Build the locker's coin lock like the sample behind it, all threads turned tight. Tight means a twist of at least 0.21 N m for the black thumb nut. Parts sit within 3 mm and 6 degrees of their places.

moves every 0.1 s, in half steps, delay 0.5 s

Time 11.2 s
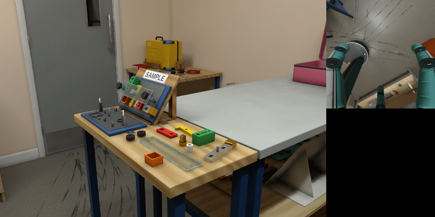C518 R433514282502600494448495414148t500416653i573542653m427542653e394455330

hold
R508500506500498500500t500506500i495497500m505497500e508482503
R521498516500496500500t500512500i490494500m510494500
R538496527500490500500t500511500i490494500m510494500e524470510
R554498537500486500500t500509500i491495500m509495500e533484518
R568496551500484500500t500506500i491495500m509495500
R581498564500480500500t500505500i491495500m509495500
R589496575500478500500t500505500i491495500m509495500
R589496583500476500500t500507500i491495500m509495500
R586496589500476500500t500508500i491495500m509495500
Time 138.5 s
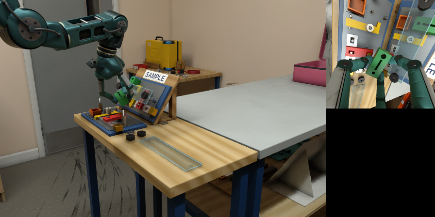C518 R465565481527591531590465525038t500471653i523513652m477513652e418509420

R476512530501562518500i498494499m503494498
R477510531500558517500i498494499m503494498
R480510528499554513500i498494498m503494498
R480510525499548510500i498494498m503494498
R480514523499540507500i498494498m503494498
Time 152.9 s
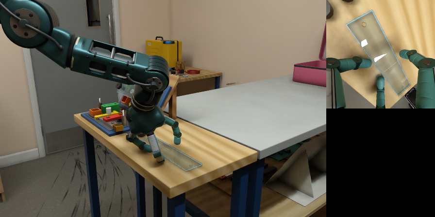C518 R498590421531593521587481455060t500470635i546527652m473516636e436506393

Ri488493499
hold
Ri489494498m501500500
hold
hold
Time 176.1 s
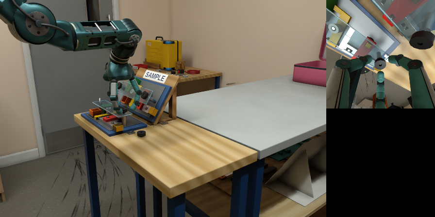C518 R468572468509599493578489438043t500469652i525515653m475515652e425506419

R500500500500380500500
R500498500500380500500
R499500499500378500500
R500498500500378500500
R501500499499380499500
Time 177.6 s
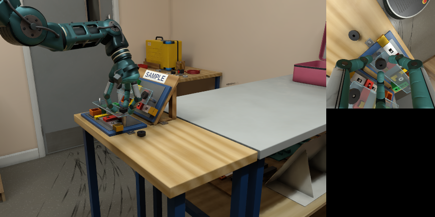C518 R468572469490599506413489548043t500470652i525515653m475515652e417507425

R503500500501472499500
hold
hold
R499500499
hold
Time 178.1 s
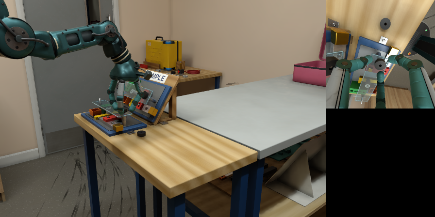C518 R468572468491599495414489449043t500470652i525515653m475515652e412514416

Rt500505500i495497500m505497500
Rt500511500i490494500m510494500
R500500500500504500500t500512500i489494500m510494500
R500500500500508500500t500501499i498499499m502499499
R500500500500516500500t500503498i494497497m506497497
R500500500500526500500t500507497i491495495m510494495
R500498500500552500500t500509497i489494495m512493495
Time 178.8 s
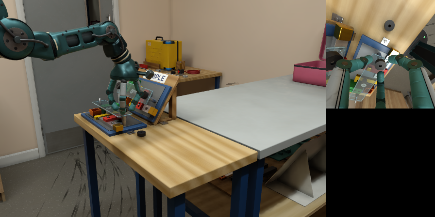C518 R468572468491599494417490445041t500471652i525514653m475514652e412514415

R499498499499588501500
R499500499499612501500i490494495m511494494
R500500500500620500500t500508497i489494495m512493494
R500498500500620500500t500509496i488493494m513493493
R500498500499622499500
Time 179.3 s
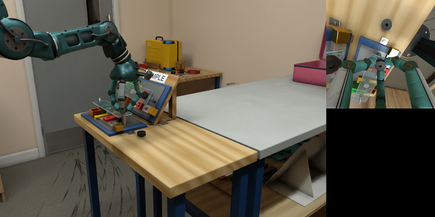C518 R468573468491599496411490455023t500480651i517510652m483510652e412514415

R500500500499620499500
R501498499500620500500
R501498499500622500500
R501500499500622500500
R501498499501622501500
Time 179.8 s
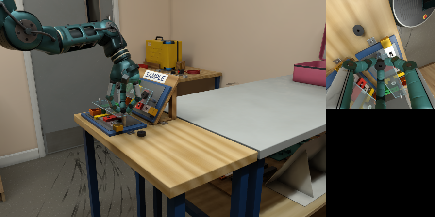C518 R468573468490599505412489546022t500481652i516509652m483510652e415509423

R501498499501620501500
R501500499501622501500
R501500499501622501500
R501498499501622501500
R501500499501622501500
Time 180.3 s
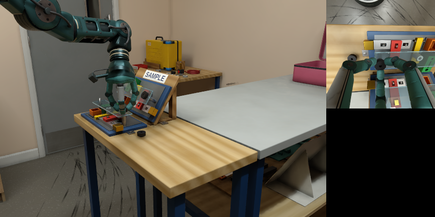C518 R467573468501599510501490599022t500481651i516509652m483510652e425497432

R501500499503624500500
R500500497503622500500
R500500497503622500500
R500500497503622500500
R500500497501624499500
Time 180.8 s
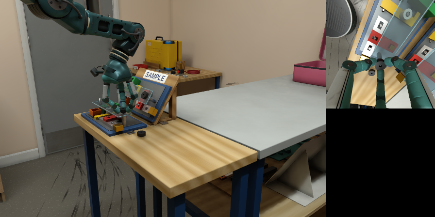C518 R467573469509599505583489554022t500481651i516509652m483510652e432492431

R500500497501624499500
R500500497501624499500
R500500497503622497500
R500500497503622497500
R500500497501622499500
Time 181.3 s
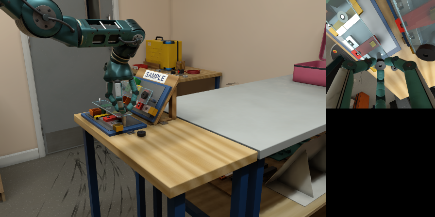C518 R468573469509599493580489442022t500480651i516509652m483510652e427504421

R500500500503596497500
R500498500503548497500
hold
hold
Rt500507497i491495495m510495495
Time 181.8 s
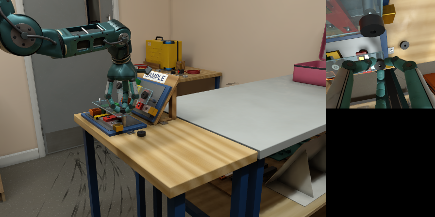C518 R468573468499599488494488401022t500480652i516509652m483510652e417512414

R499498501500492500500t500502499i497498499m503498499
R499498501500480500500t500499500i501500500m499500500
R499498501500462500500t500499500
R499498499500430500500t500498500i501501500m499501500
R499498499500398500500t500498500i502501500m498501500
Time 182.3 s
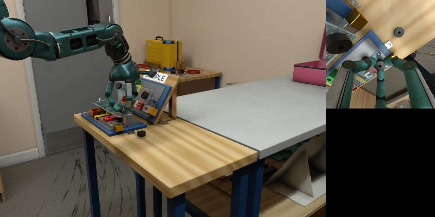C518 R468573468494599491444489418022t500480651i516509652m483510652e413514413

R499500499500382500500t500495500i506504500m495503500
R500500500500378500500t500492500i507504500m493504500
R501498501501378501500t500495500i506504500
R501498501501380501500
R500500500500380500500
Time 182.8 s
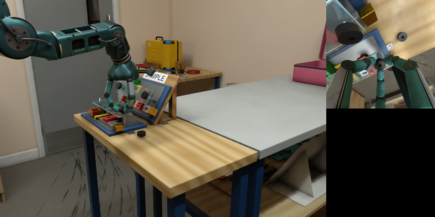C518 R468573468497599490470489405026t500477652i517510652m482511652e415513414

R499500499500378500500
R499498499500378500500
R500498500500378500500
R500500500499380501500
R500500500499378501500
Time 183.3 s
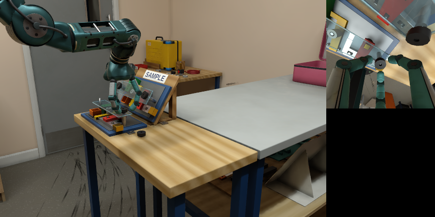C518 R468572468508599492570489430042t500471652i525514652m475515652e425506419

R500498500500378500500
R500498500500380500500
R500500500500380500500
R500500500500380500500
R500500500499378499500
